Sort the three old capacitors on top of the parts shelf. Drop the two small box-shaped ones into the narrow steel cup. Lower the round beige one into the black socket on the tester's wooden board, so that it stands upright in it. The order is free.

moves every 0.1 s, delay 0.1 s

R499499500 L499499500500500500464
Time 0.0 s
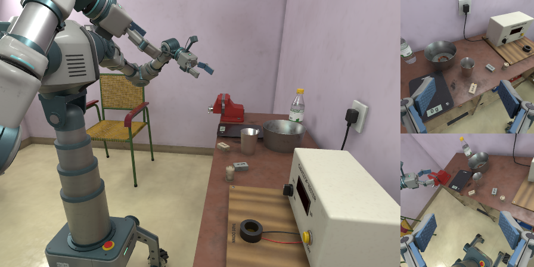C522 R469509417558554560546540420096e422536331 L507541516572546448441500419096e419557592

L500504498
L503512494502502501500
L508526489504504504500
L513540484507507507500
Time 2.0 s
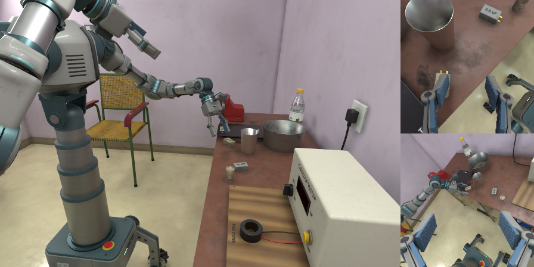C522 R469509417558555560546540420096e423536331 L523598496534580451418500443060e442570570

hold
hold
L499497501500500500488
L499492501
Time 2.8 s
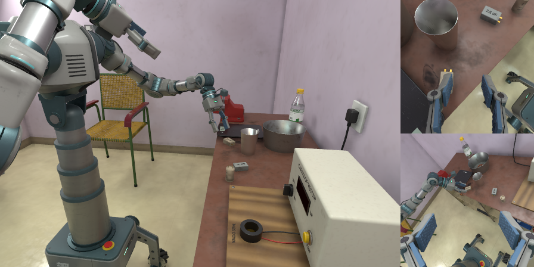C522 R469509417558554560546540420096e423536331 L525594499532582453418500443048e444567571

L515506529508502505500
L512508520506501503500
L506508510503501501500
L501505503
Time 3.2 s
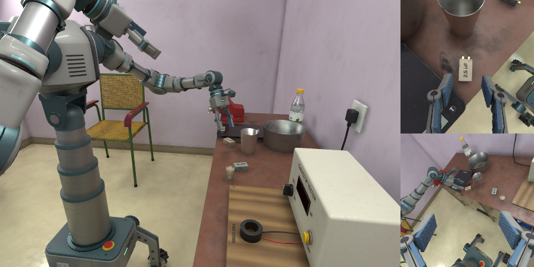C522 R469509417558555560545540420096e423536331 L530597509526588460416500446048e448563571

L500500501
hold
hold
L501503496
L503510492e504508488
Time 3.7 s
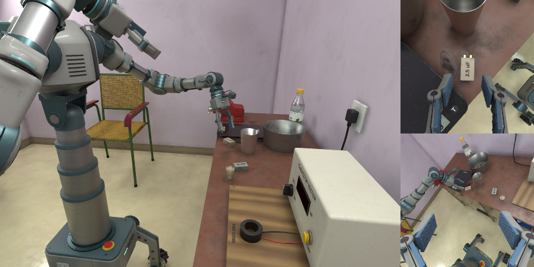C522 R469509417558555560546540420096e423536331 L531599509525588460416500446048e448563570

L504519491
L504525491
L502522495
L499514498
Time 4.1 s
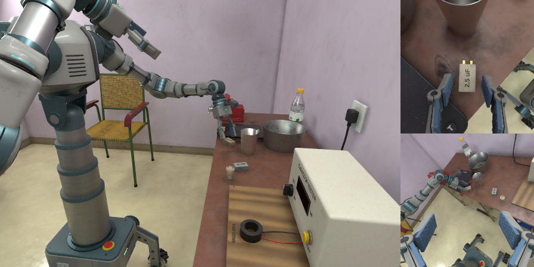C522 R469509417558555560545540420096e423536331 L533609505525588460416500446048e449568565

L499505500
L499500500
hold
hold
L499498501500499500474
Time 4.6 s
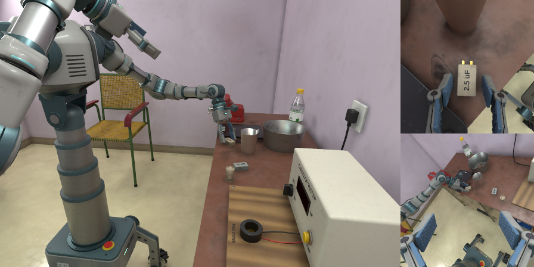C522 R469509417558555560546540420096e423536331 L533611505526588460416500446048e448568565

hold
hold
L499499500
hold
hold
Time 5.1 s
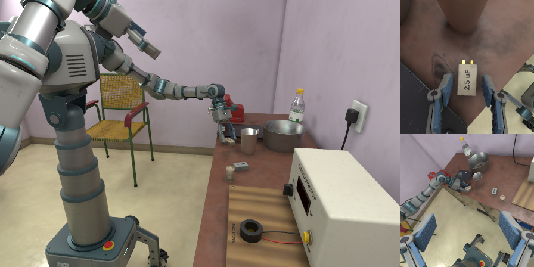C522 R469509417558555560546540420096e423536331 L533611505526588461416500445048e448568565

hold
hold
hold
hold
L499491500500500500490
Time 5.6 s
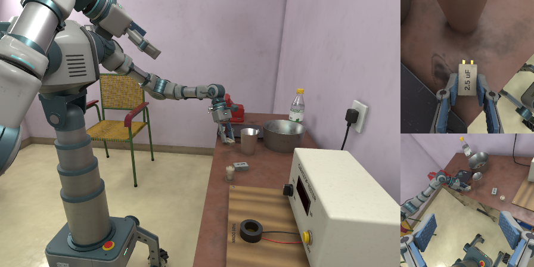C522 R469509417558555560546540420096e423536331 L533611505526588461416500445029e448568565

L500482499499500499500
L502468497494497496500
L504458494488493492500
L507455489484490488500
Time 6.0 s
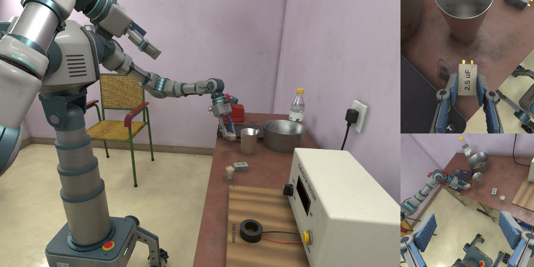C522 R469509417558555560546540420096e423536331 L534598504533583455419500441029e447567568

L509458485481489486500e486512502
L512462482481489484500e486517495
L514466480482488483500
L516470475483488482500
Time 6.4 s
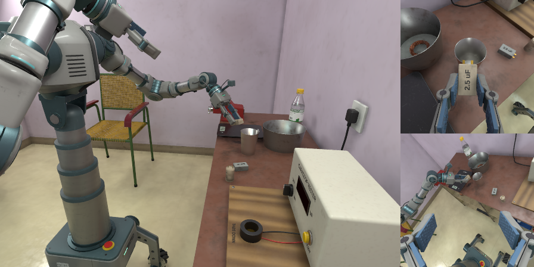C522 R469509417558555560546540420096e423536331 L539584498556562444429500430029e443571569

L518476472484489482500
L517489473487491485500
L514503477491493489500
L508511485495495493500
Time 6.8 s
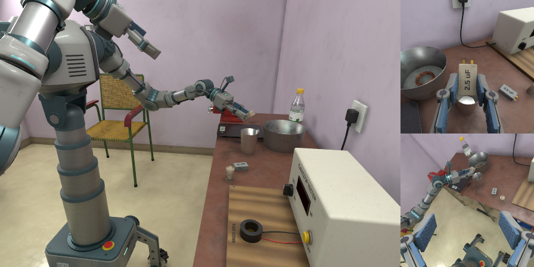C522 R469509417558555560545540420096e423536331 L547577487575534444440500420029e440580558

L503512494498498497500
L500507499
hold
hold
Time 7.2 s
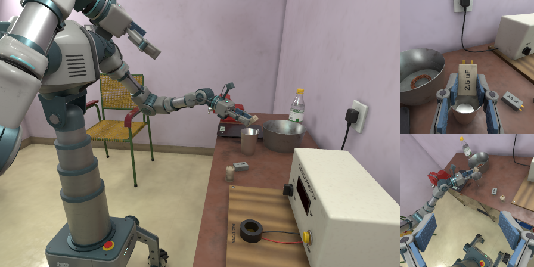C522 R469509417558554560546540420096e423536331 L548581484578529445442500418029e438585552

hold
L500502500
L500506500
L500510501
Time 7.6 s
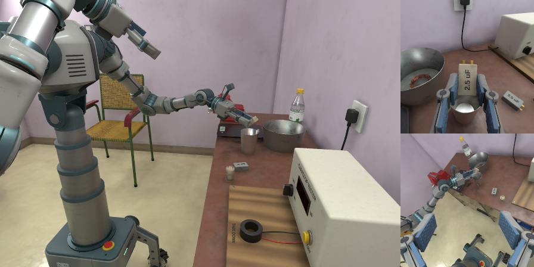C522 R469509417558554560546540420096e423536331 L549582484578529445442500418029e438585552

L500513501
L499511501
L499506500500500500531
L499502500
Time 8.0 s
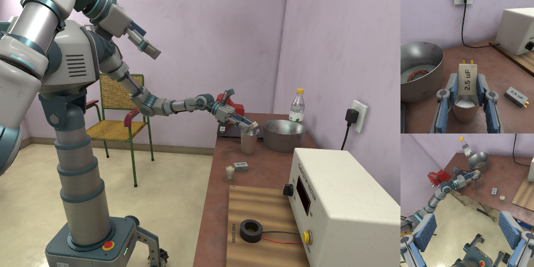C522 R469509417558555560545540420096e423536331 L549588484578529445442500418034e437586551

hold
hold
hold
hold
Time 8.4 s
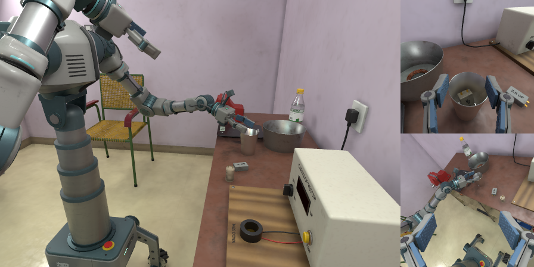C522 R469509417558554560546540420096e423536331 L549588484578529445442500418060e437586551

hold
hold
hold
hold
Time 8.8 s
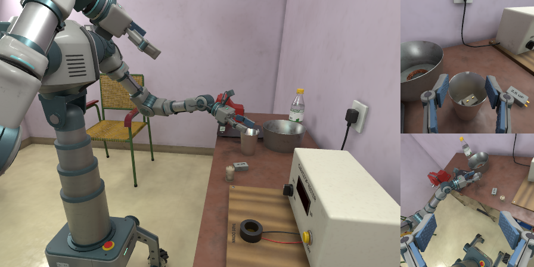C522 R469509417558554560546540420096e423536331 L549588484578530445442500418060e437586551

hold
R505505501499500500464 L499489501
R513513501498500500500 L498478502500499500500
R525522502497500500500 L495463506503495504500
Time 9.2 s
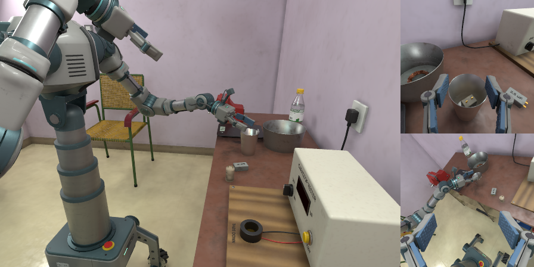C522 R471511417558555560546539420091e423537331 L549585484578530445442500418060e437586551

R534531503495500500500 L489452513506489509536
R534542505493500500500 L480454527508483514500
R530551507491500500500 L471463538508480517500
R530553508489500500500 L465476544508478519500
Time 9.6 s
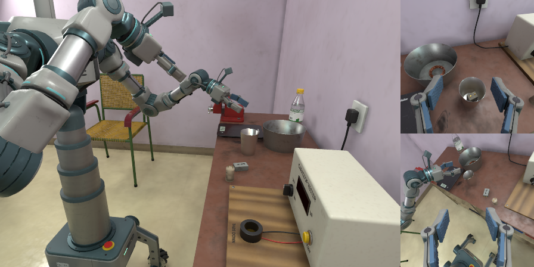C522 R485527419557560556546533417060e425544335 L542567492581546463459500409086e440585549

R533552507488500501500 L462487546507477521500e514483516
R535552507488500501500 L461495548505478522500e513472534
R535551507488500500500 L460500550503479521500e509464547
R534551507489500500500 L461503548502482518500e500463550
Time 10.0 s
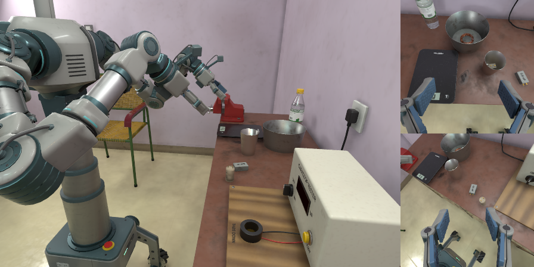C522 R500551423556569545547519413060e428553342 L525563511570571493490499400096e445577557

R533552507489500500500 L464503542501486514500e491465547
R531553507490500500500 L474502530501492508500e488471538
R529553506491500500500 L484501519e489478528
R526549506493500500500 L492500509500500502500e494488514
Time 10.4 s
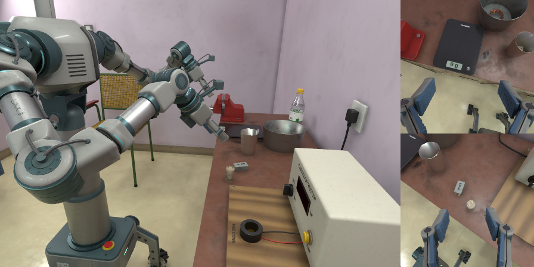C522 R515575426555576534547506412060e433560350 L512564527559581505508500400096e441563577

R521542505495500500500 Le499496503
R513530503
R506518501
R502507500500501499500
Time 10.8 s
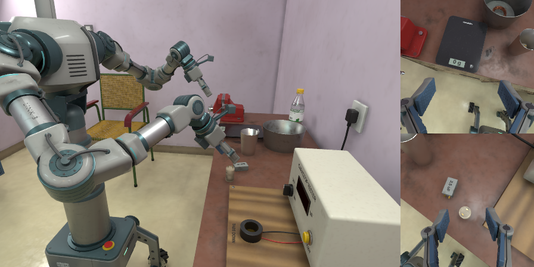C522 R523592429555578530548500412060e436565358 L511564528557582504507500400096e439560581

hold
R499499499
hold
hold
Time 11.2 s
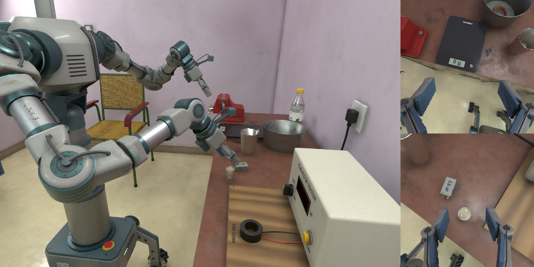C522 R524593429555578529547500412060e436566359 L511564528557582504507500400096e439560581

hold
R498497499
L498498498
R498497499
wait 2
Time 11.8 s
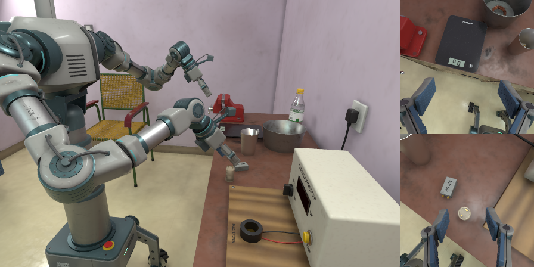C522 R523592429556578529547500412060e436566358 L511564528557582504507500400096e439560581

hold
R501504502
R502511505
R502520506
R502525505
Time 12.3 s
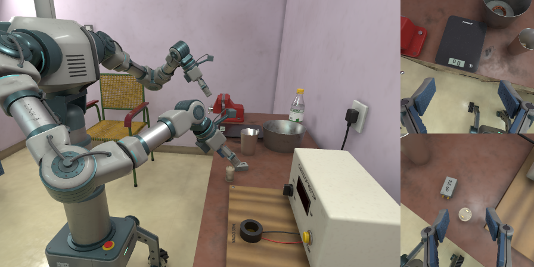C522 R524595430555578529547500412060e436567360 L511564528557582504507500400096e439560581

R500521502
R499513500
hold
R499500500
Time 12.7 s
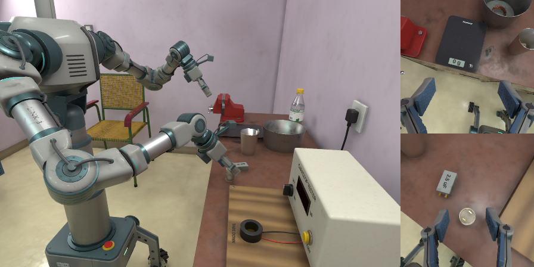C522 R525605431555578529547500412060e434570362 L511564528557582504507500400096e439560581

hold
hold
R498498499500500500460
hold
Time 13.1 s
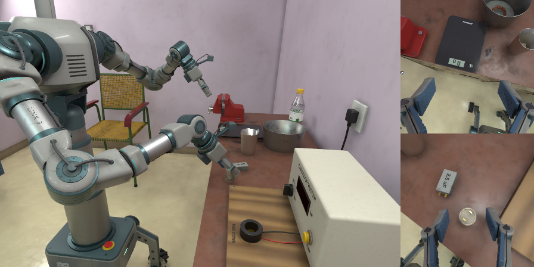C522 R525605432556578529547500412060e434570362 L511564528557582504507500400096e439560581

hold
hold
hold
hold
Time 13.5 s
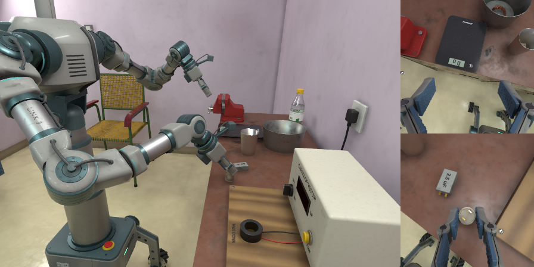C522 R524605432555578529547500412027e434570362 L511564528557582504507500400096e439560581

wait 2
R500491499500500500490
R499482497
R499470488500501500500
R498463476500502500500
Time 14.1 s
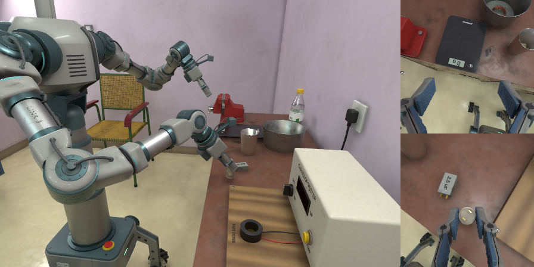C522 R525598429556578529546500411026e435568360 L511564528557582504507500400096e439560581

R498464462500503500500
R498472451500505500500
R498480444501506500500
R498487442501506500500
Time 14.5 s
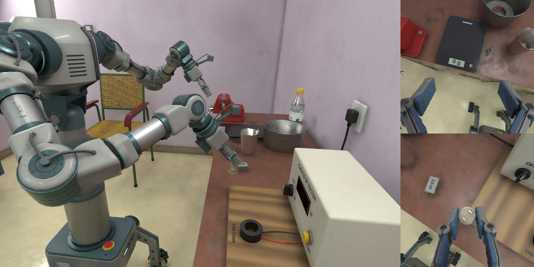C522 R524586410557578525540500408026e430561348 L511564528557582504507500400096e439560581

R498492441500506500500
R498497441499506500500
R497501441500506500500
R497504443500506500500 L499499500
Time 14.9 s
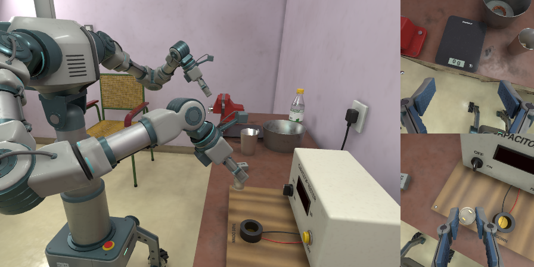C522 R525584387559578521533500406026e423556340 L511564528557582504507500400096e439560581

R498508450
R498511460499503500500
R498510474
R498508487
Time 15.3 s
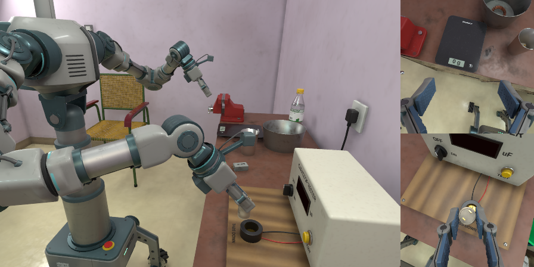C522 R525589367560578517527500404026e415553334 L511564527557582504507500400096e439560581

R499504496
hold
hold
hold
hold
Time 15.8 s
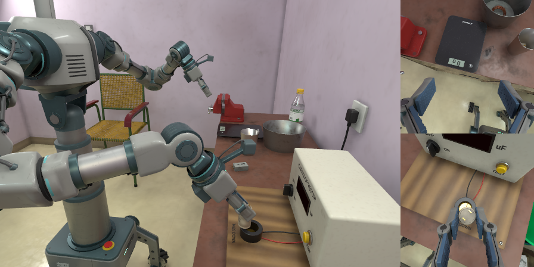C522 R524591365560578517527500404026e414553334 L511564527557582504507500400096e439560581

hold
R499498502
hold
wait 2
R503499503
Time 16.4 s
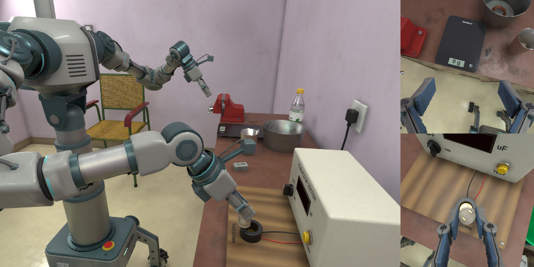C522 R524591365560578517527500404026e414553334 L511564527557582504507500400096e439560581

R507500504
R510504505
R511507506
R507510504
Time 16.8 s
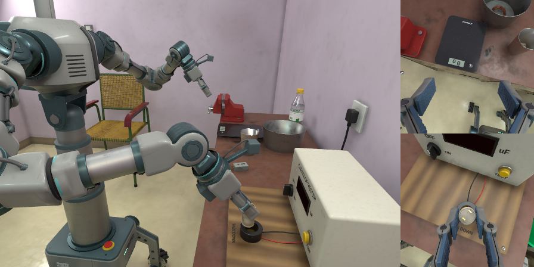C522 R527592367560578517527500404026e417555336 L511564527557582504507500400096e439560581

R501510501
R498511500
R498511500
R499509500
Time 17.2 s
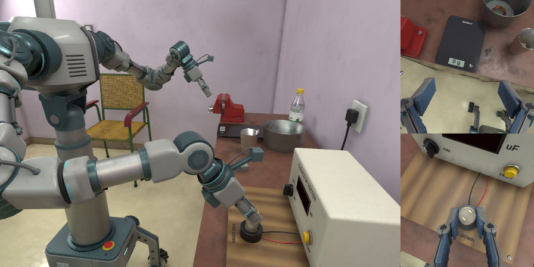C522 R529597368560578517527500404026e419557338 L511564527557582504507500400096e439560581

R500506500
R499503501
hold
hold
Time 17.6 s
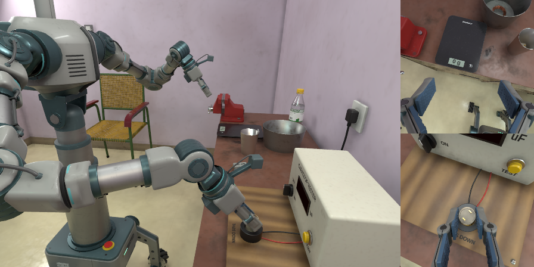C522 R530601368561578517527500404026e418558339 L511564528557582504507500400096e439560581

hold
R499500500500500500533
hold
hold
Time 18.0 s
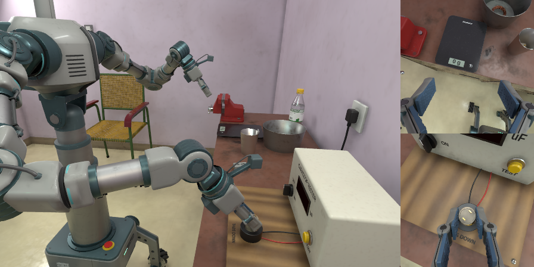C522 R529601367561578517527500404036e418558339 L511564528557582504507500400096e439560581

hold
hold
hold
R499493500
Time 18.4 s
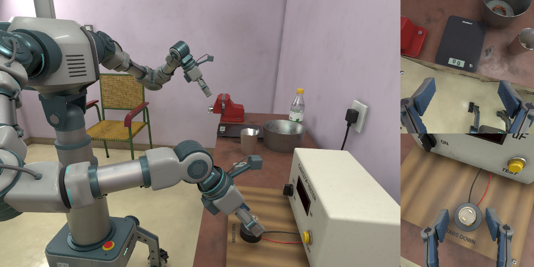C522 R529601368561578517527500404060e418558339 L511564528557582504507500400096e439560581

R499486500
R499476507
R499467518
R499466533500501500500
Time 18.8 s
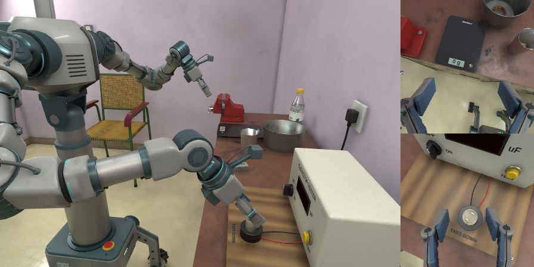C522 R529594370561578517527500404060e419557338 L511564527557582504507500400096e439560581

R499474548501502500500
R500484557500502500500
R500489560500503500500
R500494561500503500500
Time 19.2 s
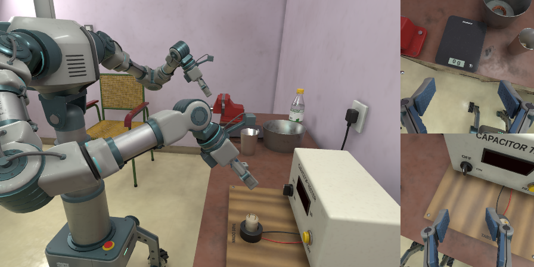C522 R529584391561578515524500403060e426557342 L511564527557582504507500400096e439560581

R500498561500503500500
R500502561500503500500
R501505561501503500500
R502508559501503499500
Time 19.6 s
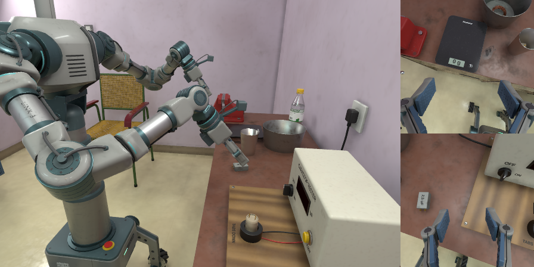C522 R529585418561578512519500402060e437563357 L511564528557582504507500400096e439560581

R503512558500502499500
R504517552500502500500
R505520544e515500532
R505520530e513494519
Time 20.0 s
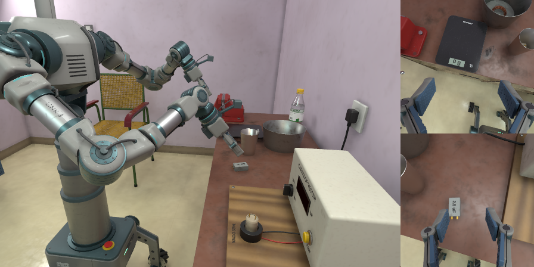C522 R530591443562578510516500401060e445568376 L511564528557582504507500400096e439560581

R504516513e506497510
R502511503e501501505
hold
hold
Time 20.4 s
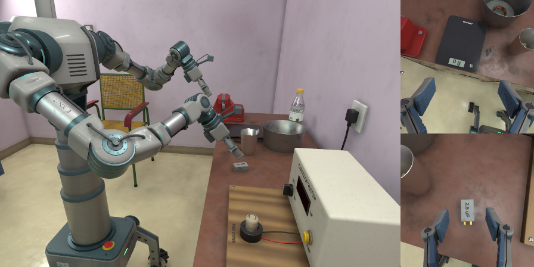C522 R532598449562578510516500401060e448567381 L511564528557582504507500400096e439560581

hold
hold
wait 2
R499499498
R499499497
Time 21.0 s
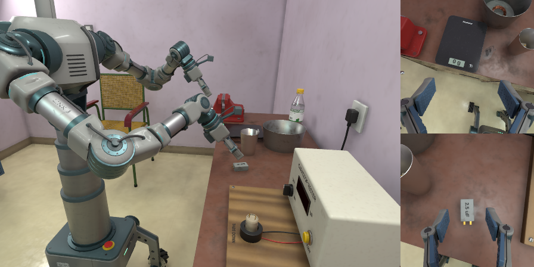C522 R532598449562578510516500401060e448567381 L511564528557582504507500400096e439560581

hold
hold
hold
R502504501
R504512502500501500500
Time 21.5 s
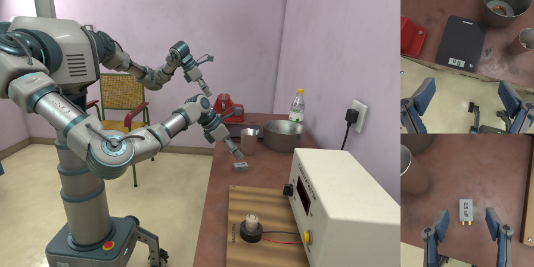C522 R532598448562578510516500401060e448567381 L511564528557582504507500400096e439560581

R504521502e501503507
R503525501e503499503
R501521499e502498502
R500513499
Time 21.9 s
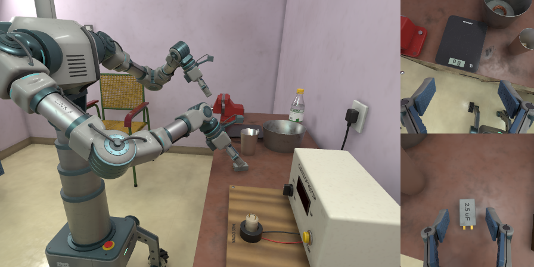C522 R534608450562578509515500401060e448567383 L511564528557582504507500400096e439560581

R498506499
hold
hold
hold
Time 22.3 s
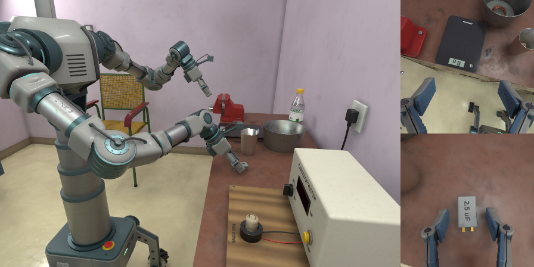C522 R534611449562578509515500401060e448568383 L511564528557582504507500400096e439560581

R499498499500500499463
hold
R499499500500500500500
hold
R499498499
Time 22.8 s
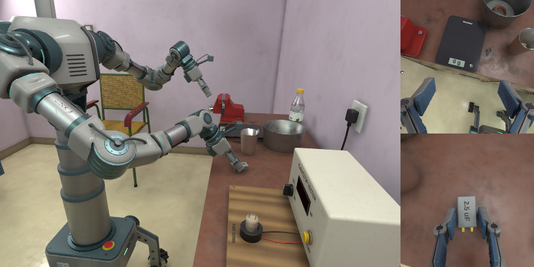C522 R534611449562578509515500401029e448568383 L511564528557582504507500400096e439560581

hold
hold
R499498499500500500490
hold
hold
